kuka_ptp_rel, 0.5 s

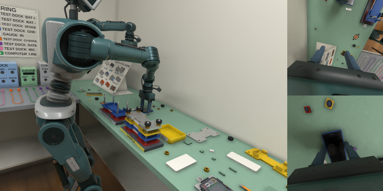R joints 87 -9 -124 62 -76 59 53, 470 71 835, 0 1 -100, 26 -96 0, 59. L joints 133 64 -120 111 110 -93 148, 401 310 1129, 1 0 -100, -96 -26 -1, 65. Torso joints 444. Base. Camera -4 -953 1269, 39 88 -29, 92 -37 11

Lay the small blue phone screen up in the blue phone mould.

R: PTP_REL {A1 3.30, A2 1.27, A3 1.31, A4 3.88, A5 0.59, A6 1.34, A7 0.66}
R: GRIP(48.5)
L: PTP_REL {A1 0.04, A2 0.04, A3 0.01, A4 0.08, A5 0.00, A6 -0.02, A7 0.05}
